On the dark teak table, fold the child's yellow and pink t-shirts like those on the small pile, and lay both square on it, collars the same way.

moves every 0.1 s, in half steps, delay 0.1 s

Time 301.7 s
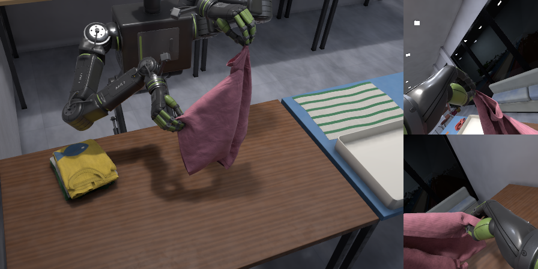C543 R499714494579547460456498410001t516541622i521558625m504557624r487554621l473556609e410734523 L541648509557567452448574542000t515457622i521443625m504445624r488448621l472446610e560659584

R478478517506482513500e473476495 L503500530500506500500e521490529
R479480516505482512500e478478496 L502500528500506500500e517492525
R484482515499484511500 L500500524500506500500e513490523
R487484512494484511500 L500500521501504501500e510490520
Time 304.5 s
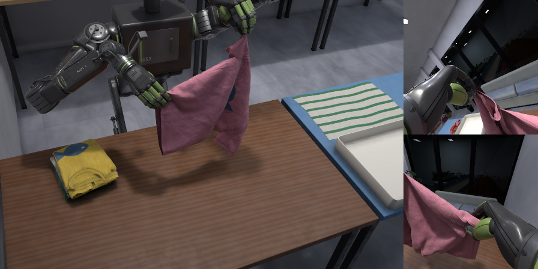C543 R486701506567574491530463412001t516542622i521558625m504557624r487554621l473556609e383719526 L542650527547571447453571553000t515457622i521443625m504445624r488448621l472446610e571651606

R494490511487484509500 L499498514501502501500
R495490510490484509500 L499500514501502501500
R494490511490484509500 L499498514500504500500
R494488511487482509500 L501498516
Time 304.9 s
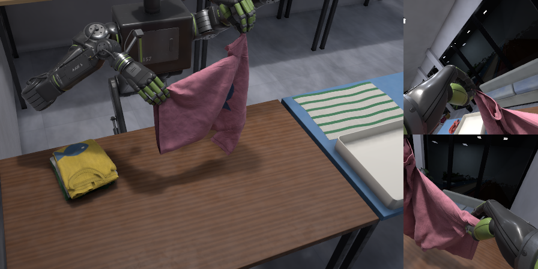C543 R485700508562578493543458420001t516542622i521558625m504557624r487554621l473556609e381717527 L541650529545572447454570555000t515457622i521443625m504445624r488448621l472446610e572651607

R492488512487482509500 L499498517501502501500
R491488514488484508500 L498498518501502501500
R491488514488484508500 L498500518501502501500
R492488515487484509500 L499500520501504501500
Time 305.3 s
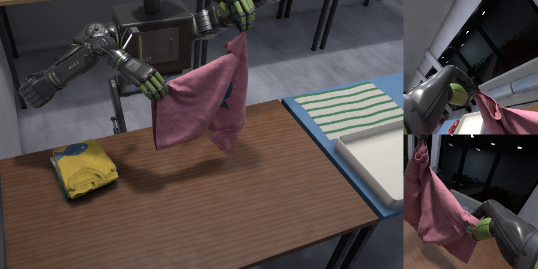C543 R483698510558581493556454431001t516542622i521558625m504557624r487554621l473556609e379715528 L541650532544572446455569556000t515457622i521443625m504445624r488448621l472446610e573652609

R491486517488482511500 L499500520e506496519
R492486518491484511500 L499500523501502501500e503492524
R489486521500496508500 L497498524503504503500e504492526
R486486523510510508500 L496500528506506503500e506496527
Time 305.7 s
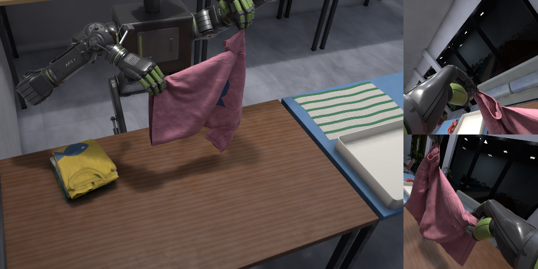C543 R481696513552585493568454443001t517542622i521558625m504557624r487554621l473556609e378713528 L541651536542573446455568558000t515457622i521443625m504445624r488448621l472446610e575651613

R486484526514516509500 L497500532506506503500e506498524
R484484530514516509500 L495502537507504505500
R481480533514514509500 L494502538505504506500
R480480534514514509500 L493502539506506503500
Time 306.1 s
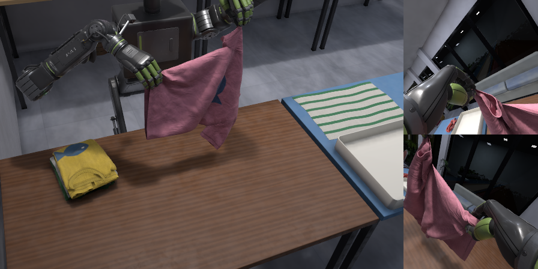C543 R477693518547588496564463433001t516542622i521558625m504557624r487554621l473556609e379707527 L540652542538576447456565562000t515457622i521443625m504445624r488448621l472446610e576651618

R481482533514514509500 L493500539506506503500
R484484530511512509500 L493502536506504503500
R488486525508510506500 L495502527503502503500
R492490518507506505500 L498500518501502501500
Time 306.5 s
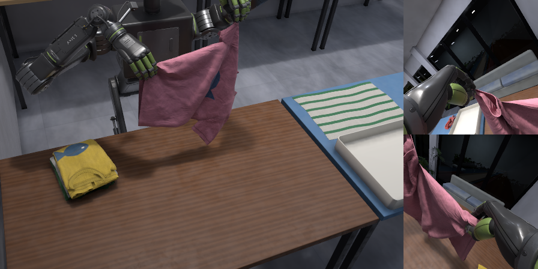C543 R473689526540592500558475423001t516542622i521558625m504557624r487554621l473556609e381698526 L538653551533579449457561567000t515457622i521444625m504445624r488448621l472446610e578652622

L498498510
hold
hold
hold
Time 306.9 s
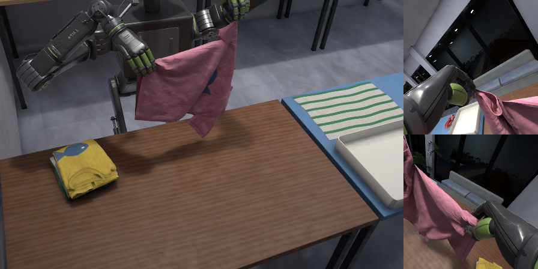C543 R472688527539592502557477421001t516542622i521558625m504557624r487554621l473556609e382697525 L537653553533580449457560567000t515457622i521444625m504445624r488448621l472446610e578652623

hold
hold
hold
R500498503
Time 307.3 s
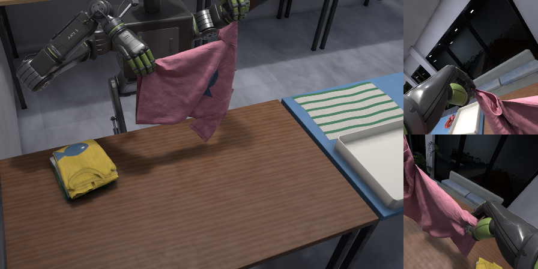C543 R472688527539592502557477421001t516542622i521558625m504557624r487554621l473556609e382697525 L537653553533580449457560567000t515457622i521444625m504445624r488448621l472446610e578652623

hold
hold
hold
hold
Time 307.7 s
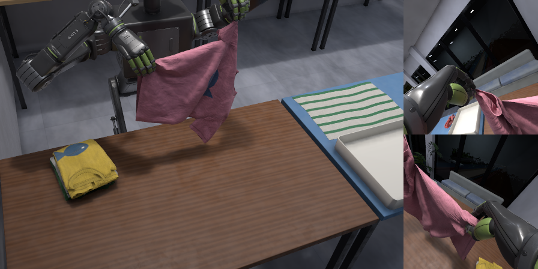C543 R472688527539592502557477421001t516542622i521558625m504557624r487554621l473556609e382697525 L537653553533580449457560567000t515457622i521444625m504445624r488448621l472446610e578652623

hold
hold
hold
hold
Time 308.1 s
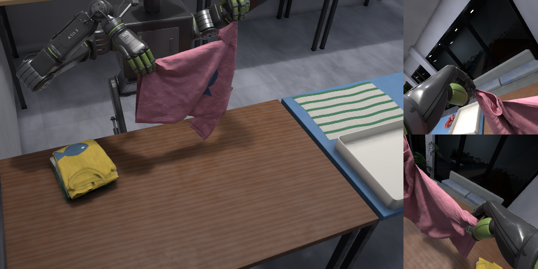C543 R472688528539592502557477421001t516542622i521558625m504557624r487554621l473556609e382697525 L537653553533580449457560567000t515457622i521444625m504445624r488448621l472446610e578652623

hold
hold
hold
hold
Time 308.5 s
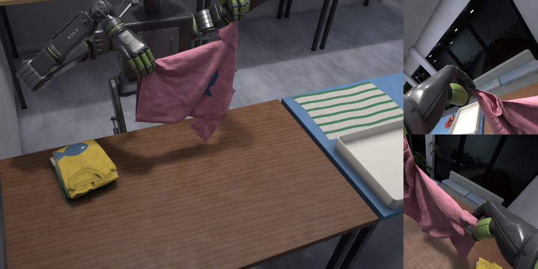C543 R472688527539592502557477421001t516542622i521558625m504557624r487554621l473556609e382697525 L537653553533580449457560567000t515457622i521444625m504445624r488448621l472446610e578652623

hold
hold
hold
hold
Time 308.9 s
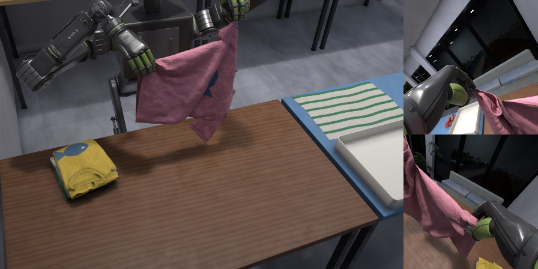C543 R472688527539592502557477421001t516542622i521558625m504557624r487554621l473556609e382697525 L537653553533580449457560567000t515457622i521444625m504445624r488448621l472446610e578652623

hold
hold
hold
hold
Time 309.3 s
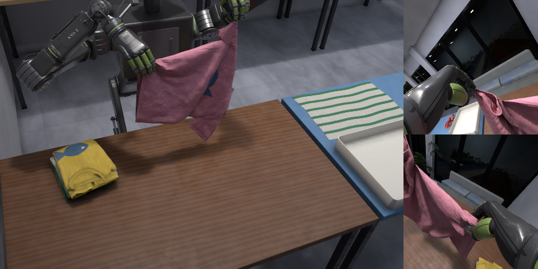C543 R472688527539592502557477421001t516542622i521558625m504557624r487554621l473556609e382697525 L537653553533580449457560567000t515457622i521444625m504445624r488448621l472446610e578652623

hold
hold
hold
hold
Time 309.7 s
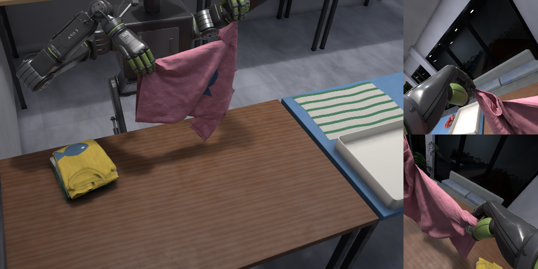C543 R472688527539592502557477421001t516542622i521558625m504557624r487554621l473556609e382697525 L537653553533580449457560567000t515457622i521444625m504445624r488448621l472446610e578652623

hold
hold
hold
hold
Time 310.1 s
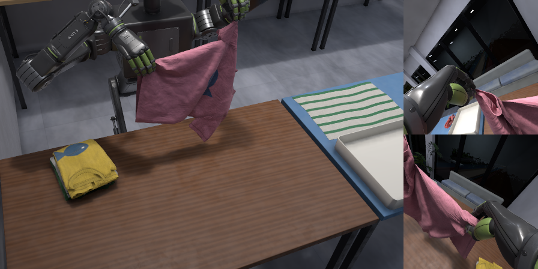C543 R472688527539592502557477421001t516542622i521558625m504557624r487554621l473556609e382697525 L537653553533580449457560567000t515457622i521444625m504445624r488448621l472446610e578652623

hold
hold
hold
hold
hold
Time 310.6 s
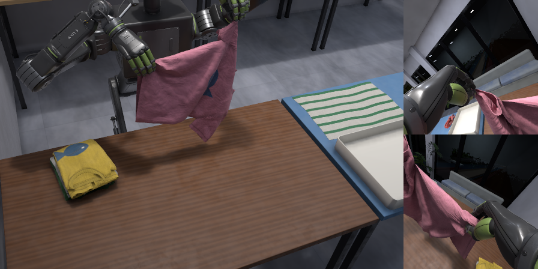C543 R472688527539592502557477421001t516542622i521558625m504557624r487554621l473556609e382697525 L537653553533580449457560567000t515457622i521444625m504445624r488448621l472446610e578652623

hold
hold
hold
hold
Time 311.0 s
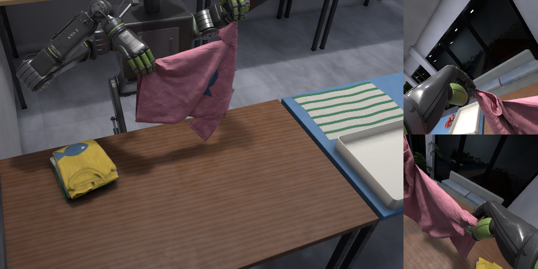C543 R472688527539592502557477421001t516542622i521558625m504557624r487554621l473556609e382697525 L537653553533580449457560567000t515457622i521444625m504445624r488448621l472446610e578652623

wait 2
R505502512501502501500 L504502513501500501500
R509506522 L509506524501502501500
R515512535503504503500 L515512538504504502500
R522516545506504503500 L521516546506504503500
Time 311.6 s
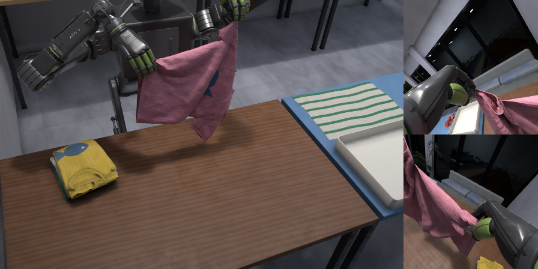C543 R473689530538592502557478421001t516542622i521558625m504557624r487554621l473556609e383696525 L538654555532580450457560568000t515457622i521444625m504445624r488448621l472446610e580653625

R525518551507504505500 L523520549507504505500
R525522548508506506500 L523522546507504505500e525530542
R521524541507506505500 L521524538507504505500
R516526532507506505500 L516524529507504505500
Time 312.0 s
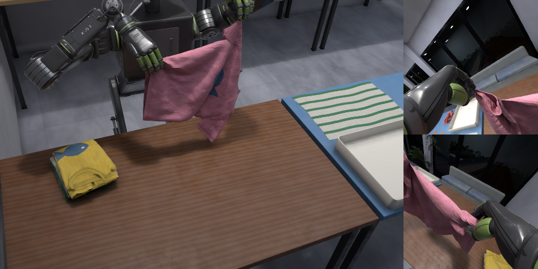C543 R479694541535594505554485417001t516542622i521558625m504557624r487554621l473556609e393691522 L543659566528584453458555572000t515457622i521444625m504445624r488448621l472446610e586661634

R509526519507506505500 L509526516508504503500
R505526509506506503500 L505528506507506502500
R503528500506504503500 L503530494504506502500
R500530494504502502500 L503530486501506501500
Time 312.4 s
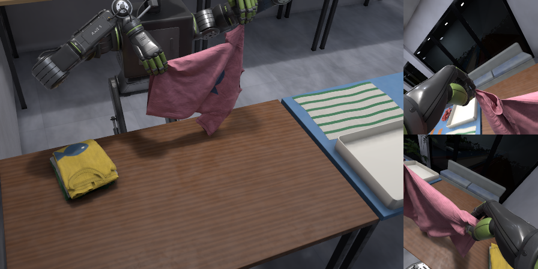C543 R481700544533594508550490414001t516542622i521558625m504557624r487554621l473556609e397692521 L546666569524586456460550576000t515457622i521444625m504445624r488448621l472446610e589666637

R500532492503504503500 L507530475500506500500
R502534487503504503500 L509532468500508500500
R504532483501504501500 L510534461500508500500
R502534482503504503500 L512534457500506500500
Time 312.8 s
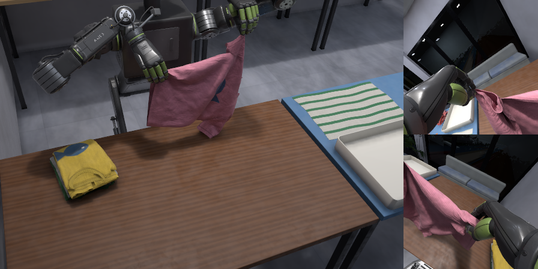C543 R481707543531595509549492413001t516542622i521558625m504557624r487554621l473556609e396695520 L547672564522587455463550578000t515457622i521444625m504445624r488448621l472446610e592670636

R502534482 L509534454500506500500
R502534479501502501500 L509534454500508500500
R502534479501504501500 L509534457499508501500e509522498
R504532480503504503500 L509534459497506500500e506518497
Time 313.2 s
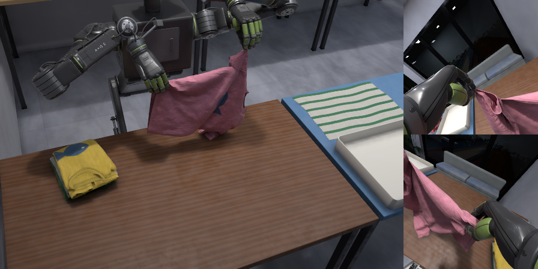C543 R482716538530595510546495412001t516542622i521558625m504557624r487554621l473556609e394702520 L550681552519587454467549581000t515457622i521444625m504445624r488448621l472446610e594677634

R504532480501504501500 L509532462499506499500
R504532478499506499500 L506530462
R503530476496506498500 L505530463500502500500
R503532473497506500500 L505532463500502500500
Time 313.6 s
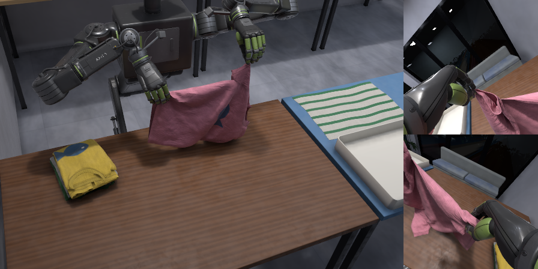C543 R484723533529595509543495410001t516542622i521558625m504557624r487554621l473556609e393707521 L552688543517587453470550582000t515457622i521444625m504445624r488448621l472446610e595680631

R503532470497506500500e488514505 L505530463499504501500
R503532470497506500500e491516505 L505530463
R503532470496506498500e491520505 L503530465500502500500
R504532469496506498500 L503532465500502500500
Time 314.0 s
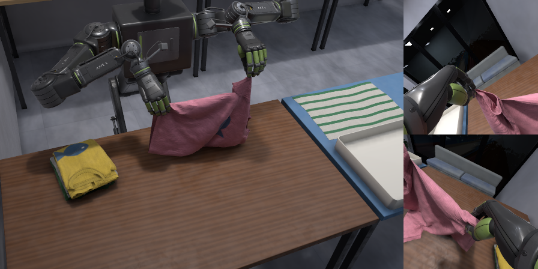C543 R485731526529595506539494408001t516542622i521558625m504557624r487554621l473556609e391712522 L554696535516587453472550582000t515457622i521444625m504445624r488448621l472446610e596683627

R503530468497506500500 L503530465499504499500
R503530468497506500500 L503530465
R504532469497504500500 L504532466
R504532469499504501500 L503532465497502500500e499508482
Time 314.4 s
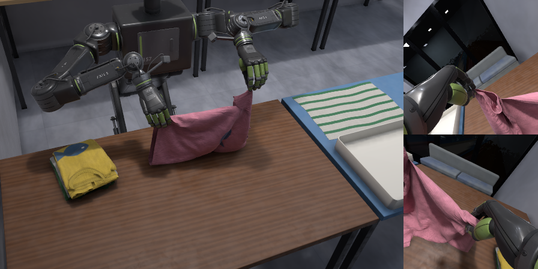C543 R486737519530595503536492407001t516542622i521558625m504557624r487554621l473556609e390715522 L555702527516587453474550583000t515457622i521444625m504445624r488448621l472446610e596685623

R503532468499504501500 L502532466
R504532466499504501500 L504532466
R503532465499504501500 L504532466497502500500
R503532465499504501500 L504534466
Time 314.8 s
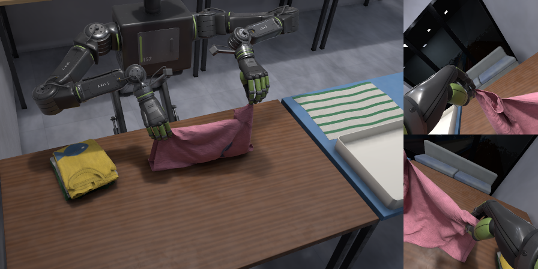C543 R487746511528596501533491406001t516542622i521558625m504557624r487554621l473556609e390720523 L556711518515586452475551582000t515457622i521444625m504445624r488448621l472446610e595688618

R503532465499504501500 L503534468
R504532466499504501500 L502534466
R505532463499506501500 L503532465497502500500
R505530463 L503532468
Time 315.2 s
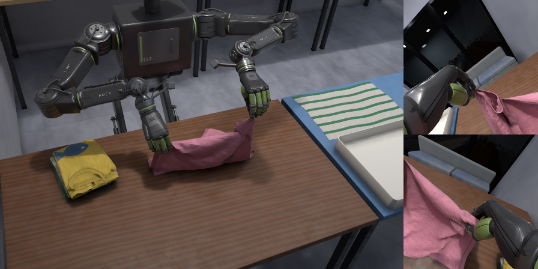C543 R488754503527596500530491405001t516542622i521558625m504557624r487554621l473556609e391723524 L557719510515586451476551582000t515457622i521444625m504445624r488448621l472446610e595692612

R503528465499504501500 L503530470499502499500e497508481
R501526469499504501500 L503528473499502499500
R501520477 L501520480
R501512486500502500500 L501514489
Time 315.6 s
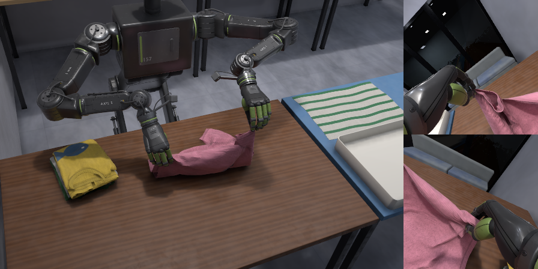C543 R489761495526597499528491404001t516542622i521558625m504557624r487554621l473556609e392726524 L558726503514585450477552582000t515457622i521444625m504445624r488448621l472446610e594694608

R499504493e501496499 L499504496
hold
hold
L500498503
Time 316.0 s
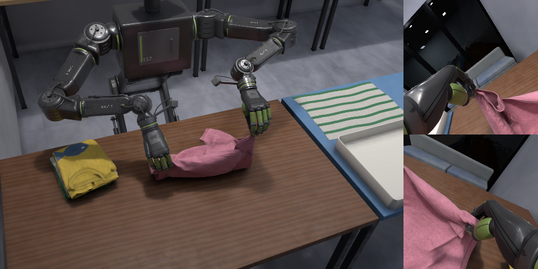C543 R489762493526597498527491404001t516542622i521558625m504557624r487554621l473556609e392725524 L558727502514585449477553582000t515457622i521444625m504445624r488448621l472446610e593694607

hold
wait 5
R502504496 L500502494497500500500
R503512489501500501500 L503510489
R504522480501500504500 L505520482
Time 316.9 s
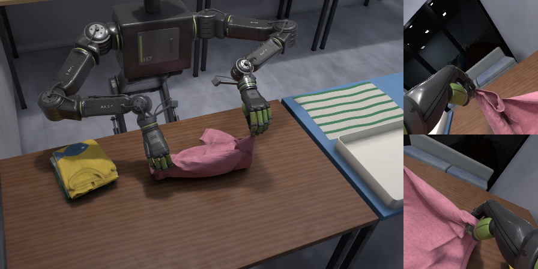C543 R489762493526597498527491404001t516542622i521558625m504557624r487554621l473556609e392725524 L558727502515585449477553582000t515457622i521444625m504445624r488448621l472446610e593695607

R504528475501500504500 L507526475497500500500
R506532471504500504500 L508530471
R507532469504500504500 L509532468496500498500
R507528472504500504500 L509534468
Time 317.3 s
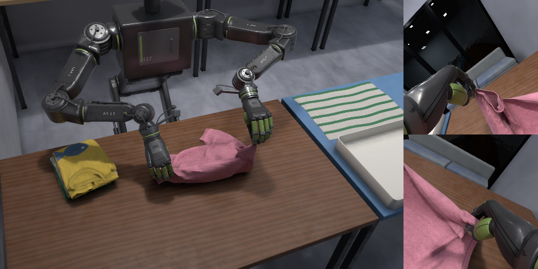C543 R490769487522597501527494404001t516542622i521558625m504557624r487554621l473556609e395727523 L560733496514584448477554581000t515457622i521444625m504445624r488448621l472446610e592698604

R505526476504502504500 L509534468497500500500e490516477
R504522480501502504500 L509534468496500498500
R502520485501500504500 L509536468
R502514487503500503500 L509534468496502498500
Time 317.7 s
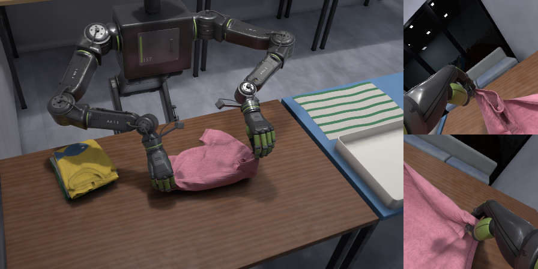C543 R491776481518598503527498404001t516542622i521558625m504557624r487554621l473556609e400729523 L563743487515583446478556580000t515457622i521443625m504445624r488448621l472446610e589704597

R500512492504500504500 L510534466
R500508494 L511536468496502498500
R500506494501500501500e510494496 L510536469494502500500
R500506494501500501500 L509536468494502500500
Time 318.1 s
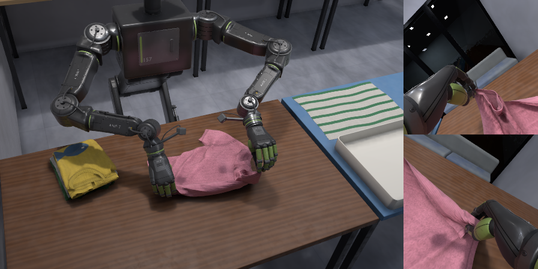C543 R492779479516599506527501404001t516542622i521558625m504557624r487554621l473556609e402729522 L565751480515581443479559578000t515457622i521443625m504445624r488448621l472446610e587711593

R500504497503500503500 L509534468493502498500
R499506499 L509536468493504498500e480530478
R500504497501500504500 L510536469
L507532472496502498500
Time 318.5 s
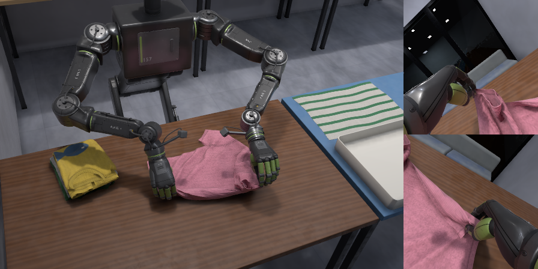C543 R492780478514599507527503404001t516542622i521558625m504557624r487554621l473556609e404729522 L567759472514579440482562576000t515457622i521443625m504445624r488448621l472446610e582717588

R500500500501500501500 L505528476496502498500
L505520482496502498500
L502514487
L502506496
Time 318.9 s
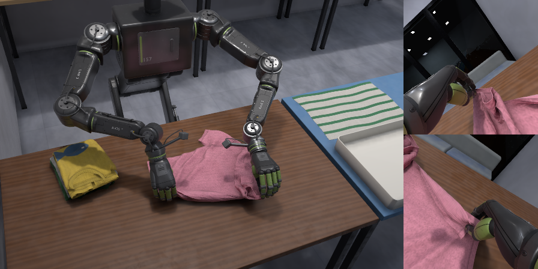C543 R492781478512599508527505404001t516542622i521558625m504557624r487554621l473556609e405729522 L569765467514577438483564575000t515457622i521443625m504445624r488448621l472446610e579722586

L500498500
R499498501501500501500
hold
R499498501500500500500
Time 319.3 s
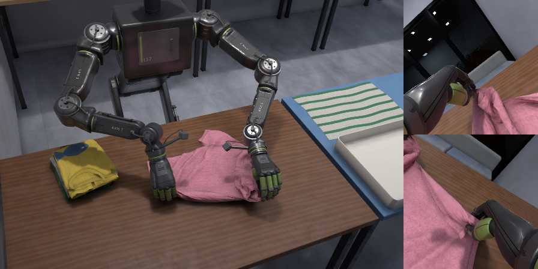C543 R492781478512599509527505404001t516542622i521558625m504557624r487554621l473556609e405728522 L569766466514577438483564575000t515457622i521443625m504445624r488448621l472446610e579723585

hold
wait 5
L499502499501500501500
L499510493504500502500
L496520487507500502500
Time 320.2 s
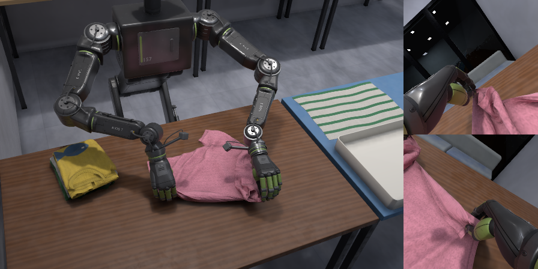C543 R492781478512599509527505404001t516542622i521558625m504557624r487554621l473556609e405728522 L569767466514578439483563576000t515457622i521443625m504445624r488448621l472446610e578723584

L495526483510500502500
L497530481513500502500
L498528483513500502500
L496520487510500502500
